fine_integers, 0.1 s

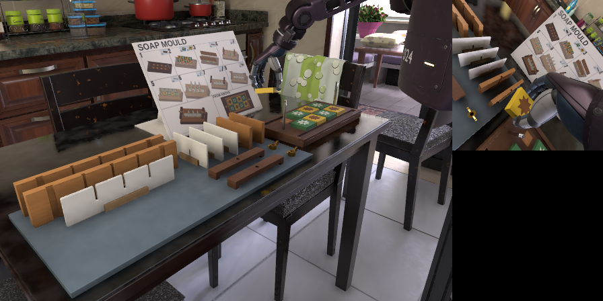R 282 -480 921, -10 9 -99, 90 -42 -13, 50, tips 13 7 105, 17 69 106, 3 68 105, -10 67 102, -23 66 91. Base. Camera 349 471 1166, 4 -91 -42, -100 -4 -1
28162,-47990,92086,-25359,-16154,592,4958,1279,657,10493,1726,6926,10568,326,6823,10541,-1044,6705,10208,-2262,6586,9137,0,0,0

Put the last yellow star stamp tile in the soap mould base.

24834,-52503,91638,-26169,-14274,648,3497,1294,1381,10485,1717,6506,10554,342,6639,10506,-1033,6669,10165,-2261,6583,9136,5,9,0
